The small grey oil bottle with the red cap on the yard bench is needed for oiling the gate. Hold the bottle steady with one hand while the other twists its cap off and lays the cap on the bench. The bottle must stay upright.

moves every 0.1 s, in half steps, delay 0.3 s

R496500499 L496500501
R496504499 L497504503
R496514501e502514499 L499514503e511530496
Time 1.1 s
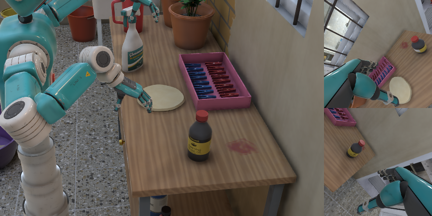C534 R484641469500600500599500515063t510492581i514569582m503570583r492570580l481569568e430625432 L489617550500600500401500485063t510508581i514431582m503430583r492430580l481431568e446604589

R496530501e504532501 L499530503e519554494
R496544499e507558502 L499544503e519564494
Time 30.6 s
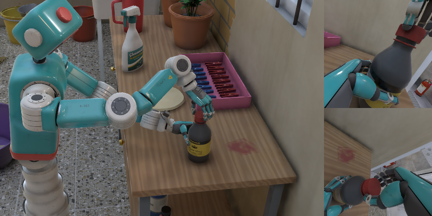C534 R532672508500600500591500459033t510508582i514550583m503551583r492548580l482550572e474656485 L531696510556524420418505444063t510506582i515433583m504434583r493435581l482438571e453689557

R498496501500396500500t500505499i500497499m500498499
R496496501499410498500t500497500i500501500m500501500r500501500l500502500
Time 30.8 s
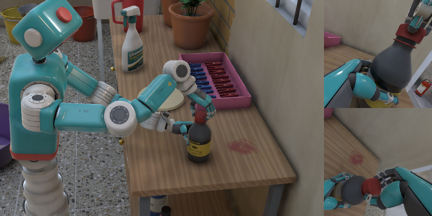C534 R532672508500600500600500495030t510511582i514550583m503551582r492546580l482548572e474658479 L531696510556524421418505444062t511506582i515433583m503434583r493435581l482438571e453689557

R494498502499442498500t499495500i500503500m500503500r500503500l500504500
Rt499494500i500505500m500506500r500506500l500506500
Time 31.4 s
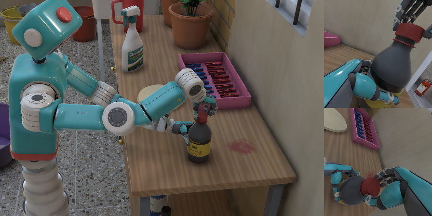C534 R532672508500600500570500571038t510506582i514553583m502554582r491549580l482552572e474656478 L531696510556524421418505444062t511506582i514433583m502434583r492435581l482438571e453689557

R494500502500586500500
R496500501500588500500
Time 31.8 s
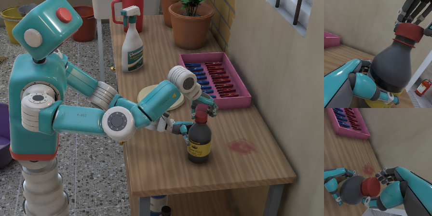C534 R532672508500600500592500538043t510504582i514557583m502557582r491557580l482559572e474659476 L531696509556524421418505444062t511506582i514433583m502434583r492435581l482438571e453689557

R494498502500580500500
R496498501500570500500t500505500i500494500m500495500r500495500l500496500
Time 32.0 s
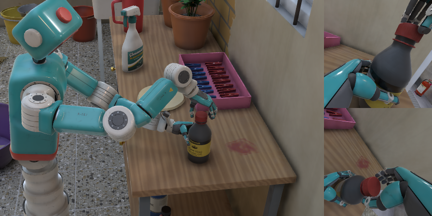C534 R532672508499600500600501507043t510504582i514557583m502557582r491557580l482559572e474659478 L531696509556524421418505444062t511506582i514433583m502435583r492435581l482438571e453689557

R496498501500544500500i500490500l500491500
Rt500505500i500496500m500495500r500495500l500496500
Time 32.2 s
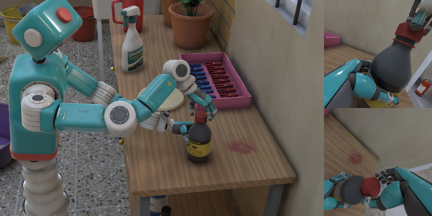C534 R532672508500600500597500475043t510504582i514557583m502557582r491557580l482559572e474658483 L531696509556524421418505444063t511506582i514433583m503434583r492435581l482438571e453689557

R494500500500480500500t500505500i500496500m500495500r500495500l500497500
R493500498500448500500t500499500i500499500m500495500r500495500l500498500e502516460
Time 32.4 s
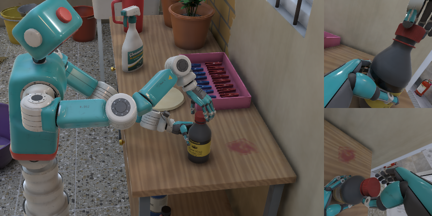C534 R532672508500600500587500451041t510505582i514556583m502556582r491556580l482557572e474655488 L531696510556524421418505444063t511506582i514433583m503434583r492435581l482438571e453689557

R495500497502418499500t500505499i500496499m501500500r500495500l500495500
R496500499500398500500t501515497i499492498m500499499
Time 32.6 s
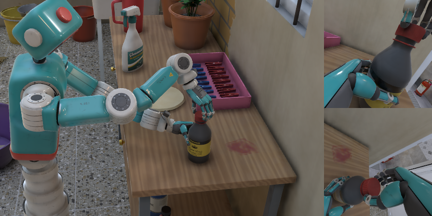C534 R532672508500600500583500444034t510508582i514551583m502553582r491553580l482552572e474654490 L531696510556524420418505444062t511506582i514433583m503434583r492435581l482438571e453689557

R496498499500390500500t501524494i499489497m500497499
R496498501500390500500t501523494i499488497m500494499
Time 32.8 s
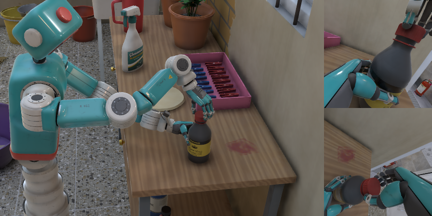C534 R532672508500600500591500460032t510508582i514550583m502551583r491549580l482551572e474656486 L531696510556524420418505444063t510506582i514433583m503434584r492435581l482438571e453689557

R496498501500394500500t501522494i500485497m501492499r500498500l500498500
R496496501499404498500m501492498
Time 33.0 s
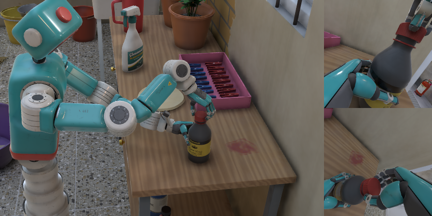C534 R532672508499600500600500495031t510510582i514550583m503551582r491547580l482548572e474658480 L531696510556524421418505444062t510506582i514433583m503434584r492435581l482438571e453689557

R494492502501440497500
R494488500t501523493m500493498
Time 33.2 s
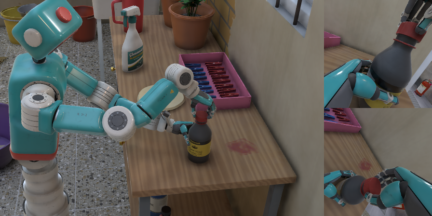C534 R532672508499600500594501535029t510512582i514550583m502551582r491546580l482547572e474659477 L531696510556524421418505444062t510506582i514433583m503434584r492435581l482438571e453689557

Rt501520495i499488497m500494498
R494496500498500501500t501516497i499490498m500495499
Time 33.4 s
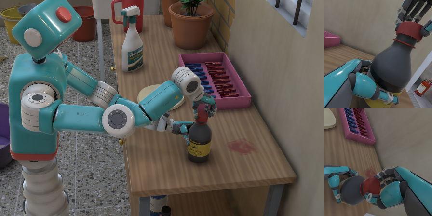C534 R532671508499600500576501565029t510511582i515549583m503550583r491545580l482546572e474656478 L532696510556524421418505444062t511506582i514433583m503434584r492435581l482438571e453689557

hold
Rt501515497i499491498
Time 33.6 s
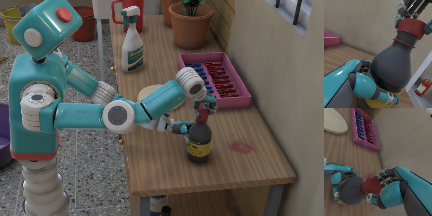C534 R532670508500600500569500572029t510511582i515549583m503550583r491545580l482546572e474655479 L532696510556524421418505444062t511506582i514433583m503434584r492435581l482438571e453689557

hold
hold
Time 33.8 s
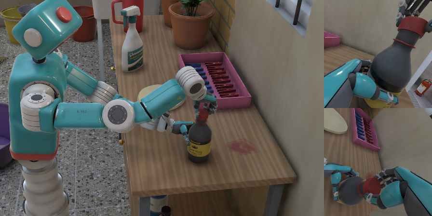C534 R532670508500600500569500572029t510511582i515549583m503550583r491545580l482546572e474654480 L532696510556524421418505444062t511506582i514433583m503434584r492435581l482438571e453689557

R492488501t501517497i499490498
R489478499
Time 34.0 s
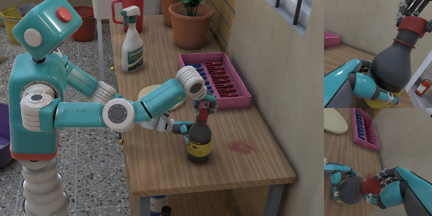C534 R532670508500600500569500573029t510511582i514549583m503550583r491545580l482546572e474654480 L531696510556524421418505444062t511506582i514433583m503434584r492435581l482438571e453689557

R469482487
R445492471
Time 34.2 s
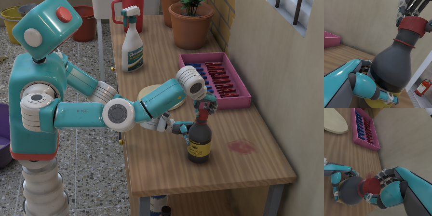C534 R532670508500600500569500572029t510511582i514549583m503550583r491545580l482546572e474654480 L532696510556524421418505444062t511506582i514433583m503434584r492435581l482438571e453689557

R430506459e482546422
R427530456t501519495i500488497m500494498e470550419
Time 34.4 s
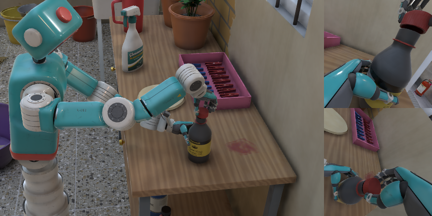C534 R532668508500600500569500572029t510511582i514549583m503550583r491545580l482546572e474653480 L531696510556524421418505444062t510506582i514433583m503434584r492435581l482438571e453689557

R429556460t501521494i500487497 Lt496456495r501508501
R435572468t502523493i499486496m500493498
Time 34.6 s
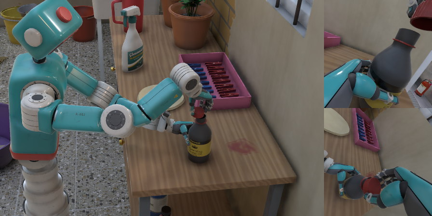C534 R527667505500600500569500572029t510511582i514549583m503550583r491545580l482546572e473657473 L532696510556524420418505444062t510506582i514433583m503434584r492435581l482438571e453689557

R445582473r501497499
R458590480
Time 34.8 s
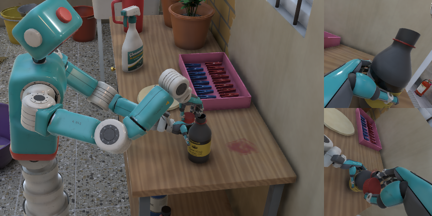C534 R520670500500600500569500572029t510511582i514549583m503550583r491545580l482546572e470662464 L531696509556524421418505444062t510506582i514433583m503434584r492435581l482438571e453689557

R470594484t501522493
R480592490
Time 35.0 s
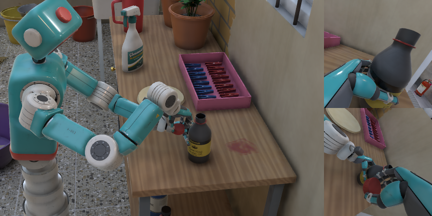C534 R513677496500600500569500572029t510511582i514549583m502551583r491545580l482546572e465669456 L531696509556524421418505444062t510506582i514433583m503434584r492435581l482438571e453689557

R486582494t500521494r500498500
R491562497
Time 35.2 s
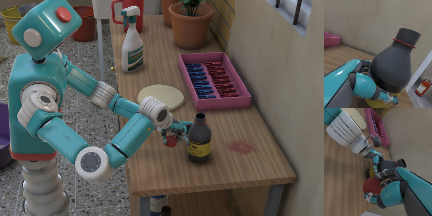C534 R509687494500600500569500572029t511512582i514550583m502551582r492545580l482546572e459674451 L531696509556524420418505444062t510506582i515433583m503434584r493435581l482438571e453689557

R496542499
R496526501t500520494i500487497
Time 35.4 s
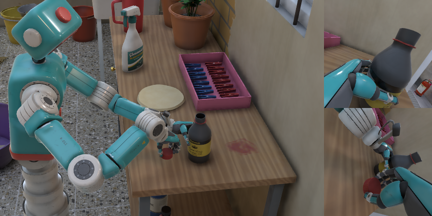C534 R507697492500600500569500572029t511512582i513550583m502550582r492545580l482546572e455678448 L531696509556524421418505444062t510506582i515433583m503434584r493435581l482438571e453689557

R497518503
R499514503
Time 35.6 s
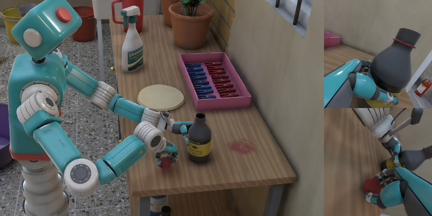C534 R506704492500600500569500572029t511511582i513549583m502550582r492544580l482546572e452680448 L531696509556524421418505444062t510506582i515433583m503434584r493434581l482438571e453689557

R498510501 Lt498457495r500508501
hold
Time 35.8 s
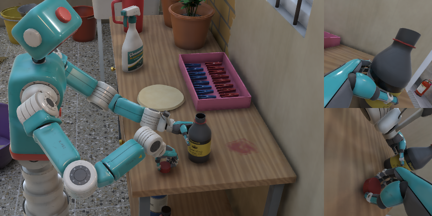C534 R506707492500600500569500572029t511511582i514549583m502550582r491544580l482546572e451681448 L531696510556524421418505444062t510506582i515433583m503434584r493434581l482438571e453689557

hold
hold
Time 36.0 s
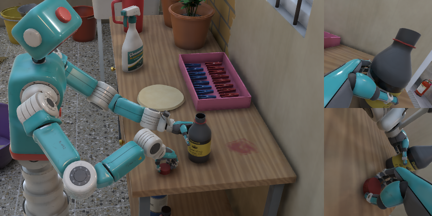C534 R506709492500600500569500572029t510511582i514549583m502550582r491544580l482546572e451682448 L531696510556524421418505444062t510506582i515433583m503434584r493434581l482438571e453689557

Rt500513497i500492498m500496499 Lt498473501i499511502m500512500r500505501e505494503
R498500501t500502500i500499500m500499500r500499500 Lt499496501i500502500m500502500r500501500
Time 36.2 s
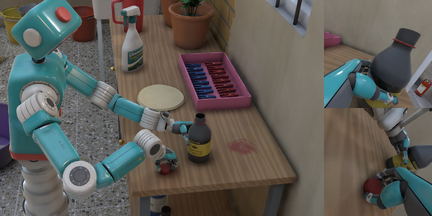C534 R506709492500600500569500572029t510511582i514549583m502550582r491544580l482546572e451682448 L531696510556524421418505444062t510506582i515433583m503434584r492434581l482438571e453689557

Rt500498500i500502500m500502500r500502500l500502500 Lt500502500i500499500m500498500r500498500l500498499
Rt500497500i500504500m500504500r500505500l500504500 Lt499503499i500497499m500496499r500496499l500496498e505494503
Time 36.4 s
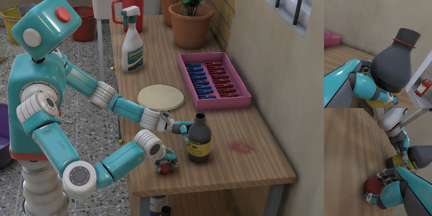C534 R506709492500600500569500572029t510511582i514549583m502550582r491544580l482546572e451682448 L531696510556524421418505444062t510506582i515433583m503434584r492434581l482438571e453689556

R496496501t500493500i500508500m500508500r500513500l500510500 L493498504t499506497i500493496m500492496r500491496l500491496
R497490503t500490500i500511500m500511500r500516500l499516498 L490496509t499512493i499488492m500488493r500487493l500485490
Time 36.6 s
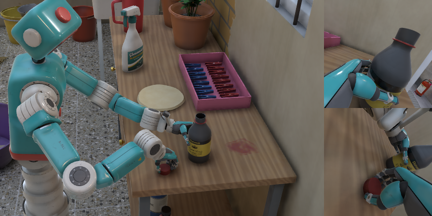C534 R506709492500600500569500572030t510510582i514549583m502550582r491544580l482546572e451682448 L531696509556524421418505444063t511507582i514432582m503433583r492434581l482438571e453688557

R497476503t500492500m500507500l500513498 L485492517i499489492
R496462501t500497500 L479490528t499506496i500494496m499494496r499494496
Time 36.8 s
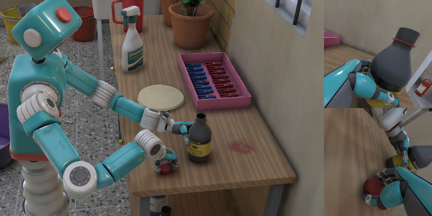C534 R506710492500600500569500572034t510508582i514551583m502552582r491546580l482547573e451682448 L531696509556524421418505444063t511509581i515428581m503431583r492432581l482437570e453688558

R491442499 L469488541t500501498r499497498l499497497
R486426496 L460486553i500501501
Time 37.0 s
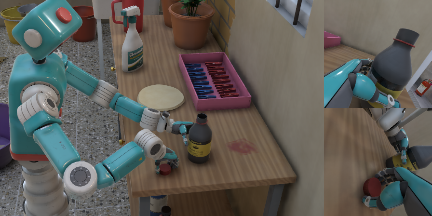C534 R506709492500600500569500572045t510503582i514558583m502558582r491556580l481557572e451682448 L531696510556524421418505444063t510514578i514424579m503425580r492425577l482429566e453688559

R483422493 L457484556t500499500
R481428491 L460486553
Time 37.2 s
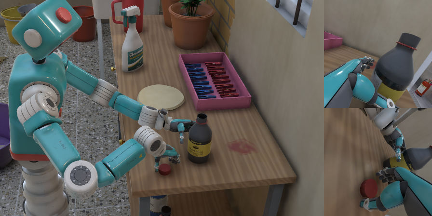C534 R506705492500600500569500572053t510499582i514562583m502561582r491562580l481563571e452681448 L529695513556524421418505444063t510520575i514418574m503420576r492420574l481422561e452689563

R482448491 L470490539
R486468494 L481492525
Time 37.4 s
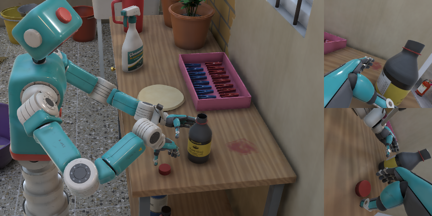C534 R505698491500600500569500572052t510500582i514562583m502561582r491562580l481563570e453678447 L525694518556524421418505443063t510520574i514418575m502419576r492418573l481422560e450691570

R491484497 L490496514
R496494499
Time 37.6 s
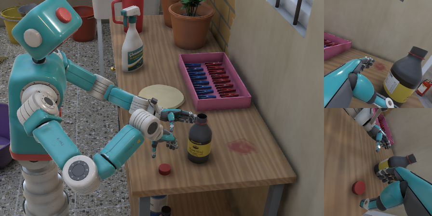C534 R503690490500600500569500572052t510500582i514562583m502561582r491562580l481563570e453675446 L521693524556524421418505444063t510519574i514419575m502419576r491418573l481422560e447692576

L496498501
hold
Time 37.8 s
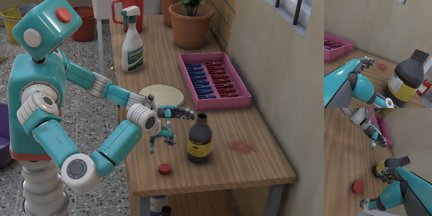C534 R502686489500600500569500572052t510500582i514562583m502561582r491562580l481563570e453673445 L519692526556524421418505443063t510519574i514419575m502419576r491418573l481422560e446692579

hold
hold
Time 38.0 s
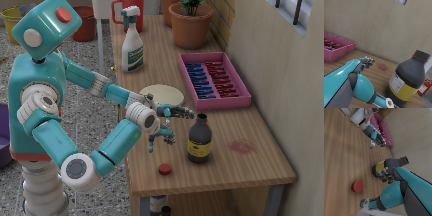C534 R501686489500600500569500572052t510500582i514562583m502561582r491562580l481563570e453673445 L519692527556524421418505444063t510519574i514419575m502419576r491418573l481422560e445692580

hold
R497498503 L499500503
R495498504 L501500504
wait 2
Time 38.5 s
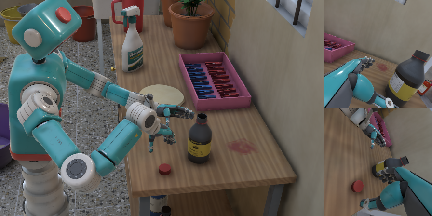C534 R501686489500600500569500572052t510500582i514562583m502561582r491562580l481563570e453673445 L519692527556524421418505444063t510519574i514419575m502419576r491418573l481422560e445692580

L496498501
hold
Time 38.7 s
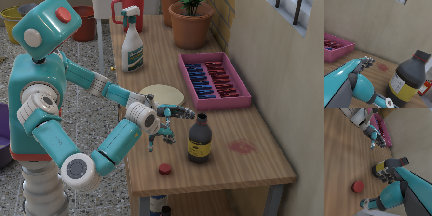C534 R501686489500600500569500572052t510500582i514562583m502561582r491562580l481563570e453673445 L519692527556524421418505444063t510519574i514419575m502419576r491418573l481422560e445692580

hold
hold
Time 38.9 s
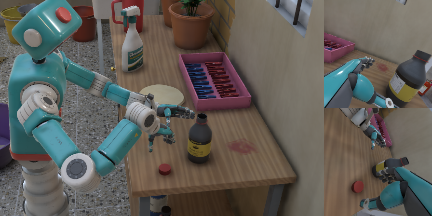C534 R501686489500600500569500572052t510500582i514562583m502561582r491562580l481563570e453673445 L519692527556524421418505444063t510519574i514419575m502419576r491418573l481422560e445692580

hold
hold
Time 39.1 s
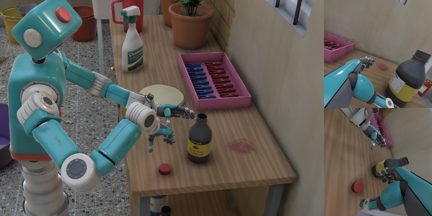C534 R501686489500600500569500572052t510500582i514562583m502561582r491562580l481563570e453673445 L519692527556524421418505444063t510519574i514419575m502419576r491418573l481422560e445692580

hold
hold
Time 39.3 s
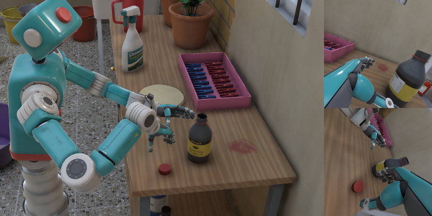C534 R501686489500600500569500572052t510500582i514562583m502561582r491562580l481563570e453673445 L519692527556524421418505444063t510519574i514419575m502419576r491418573l481422560e445692580

hold
hold
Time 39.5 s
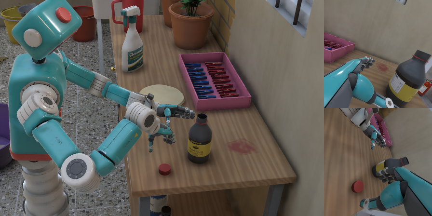C534 R501686489500600500569500572052t510500582i514562583m502561582r491562580l481563570e453673445 L519692527556524421418505444063t510519574i514419575m502419576r491418573l481422560e445692580

done
